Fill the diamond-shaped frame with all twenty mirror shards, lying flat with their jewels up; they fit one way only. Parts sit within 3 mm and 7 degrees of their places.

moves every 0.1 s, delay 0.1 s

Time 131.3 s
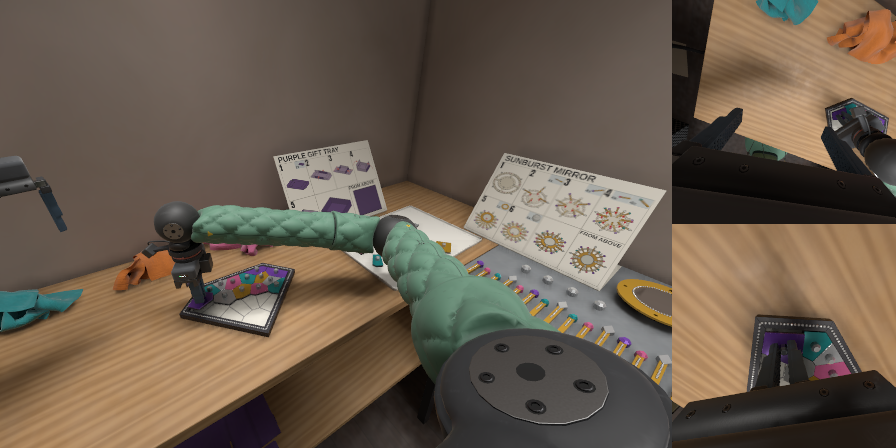C529 R419629391500600500481500598012e543594408 L370565358500600500568500573110e335524237

R500503498
hold
R500499499
hold
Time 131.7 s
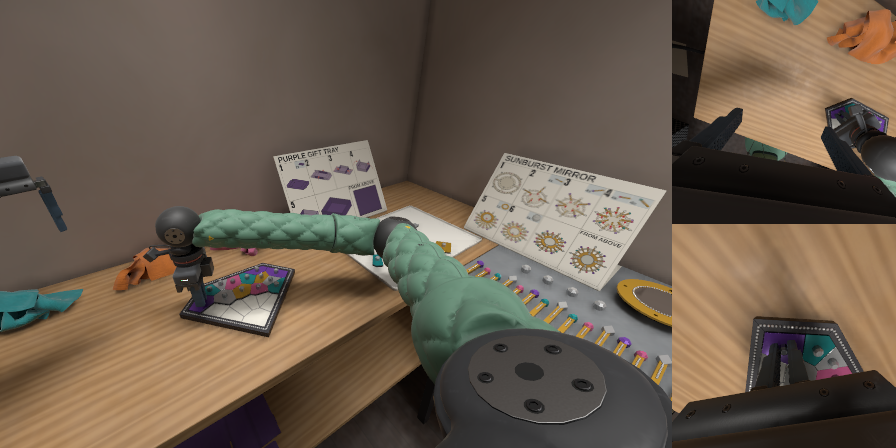C529 R419631391500600500481500598012e543595408 L370565358500600500568500573110e335524237

hold
R500498499500500500510
R500498499500500500509
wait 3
R500493498
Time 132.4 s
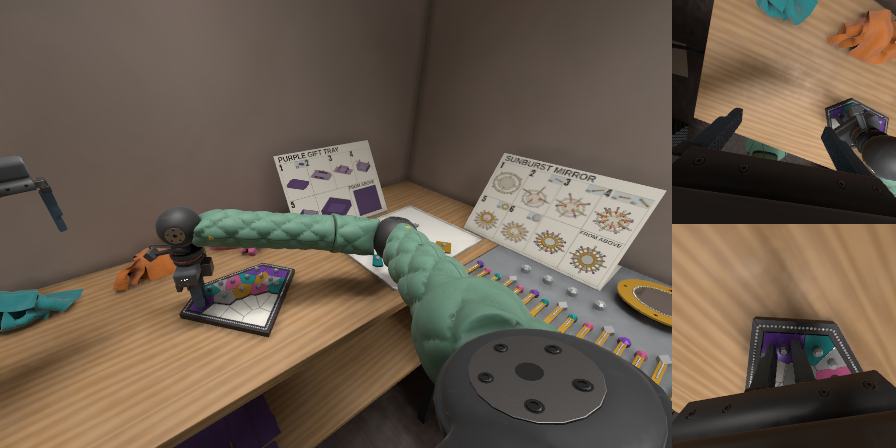C529 R419631391500600499481501598021e543595408 L370565358500600500568500573110e335524237

R501487499
R508483504500502500500
R517483510500505500500
R529484517500509500500
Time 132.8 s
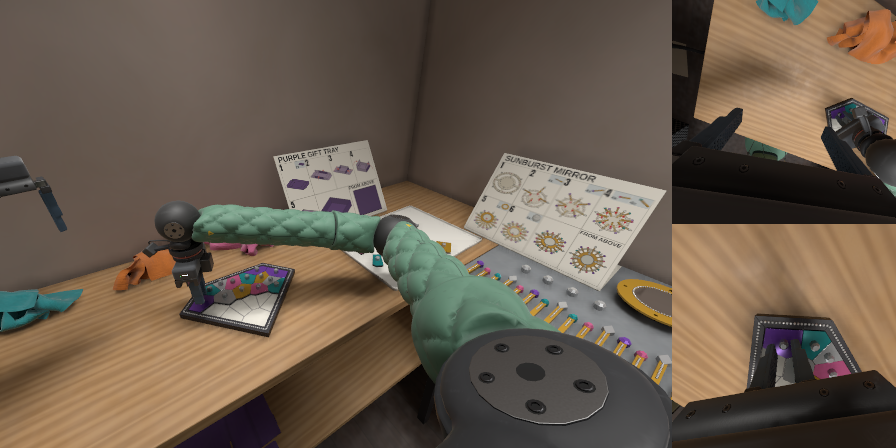C529 R421627392500600499482501598021e544593408 L370565358500600500568500573110e336524237

R539487523500511500500
R547490529500513500500
R550492532500513500500
R553493533500513500500
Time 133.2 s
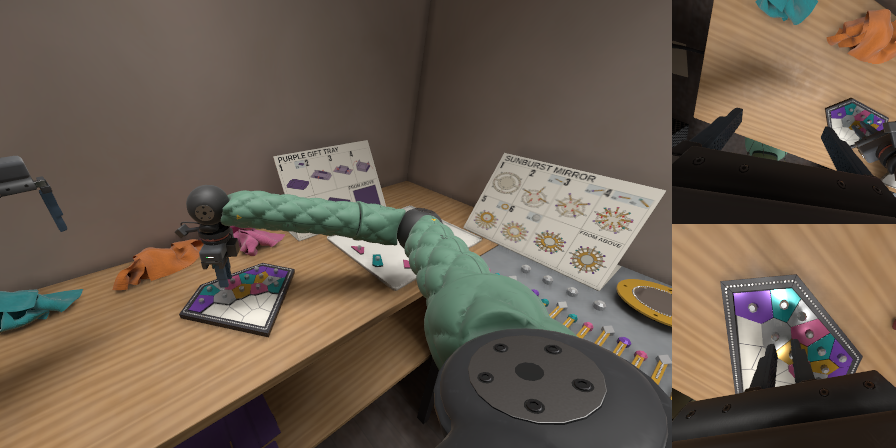C529 R436622402500600499498501600021e561588408 L370565358500600500568500573110e335524237

R557493536500514499500
R558494536500514499500
R559494536500514500500
R558496535501513500500
